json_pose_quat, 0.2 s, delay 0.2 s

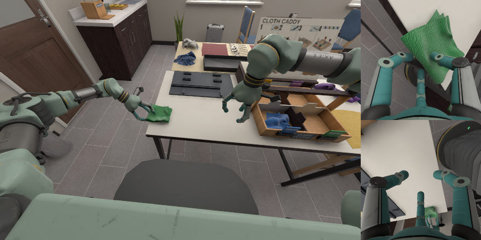R 462 -198 140, 0 0 -100, -63 77 0, 59, tips 0 -38 147, 33 19 147, -32 18 147. L 540 221 -6, -1 -67 -74, -1 -74 67, 41, tips 0 31 146, 23 -13 146, -24 -14 146. Base. Head 5 52. Camera 101 7 531, 61 5 -79, 9 -100 0
{"right": {"position": [0.462, -0.198, 0.140], "rotation": [0.001, -0.337, 0.942, -0.001], "gripper": 0.059, "thumb": [0.000, -0.038, 0.147], "index": [0.033, 0.019, 0.147], "middle": [-0.032, 0.018, 0.147]}, "left": {"position": [0.540, 0.221, -0.006], "rotation": [0.361, 0.933, -0.005, -0.003], "gripper": 0.041, "thumb": [0.000, 0.031, 0.146], "index": [0.023, -0.013, 0.146], "middle": [-0.024, -0.014, 0.146]}, "base": [0.000, 0.000, 0.000], "head": [0.086, 0.908]}

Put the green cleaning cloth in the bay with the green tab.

{"right": {"gripper": 0.060, "index": [0.032, 0.019, 0.147], "middle": [-0.033, 0.018, 0.147]}, "left": {"position": [0.541, 0.220, -0.003], "gripper": 0.034, "thumb": [0.000, 0.025, 0.147], "index": [0.021, -0.012, 0.147], "middle": [-0.021, -0.012, 0.147]}}
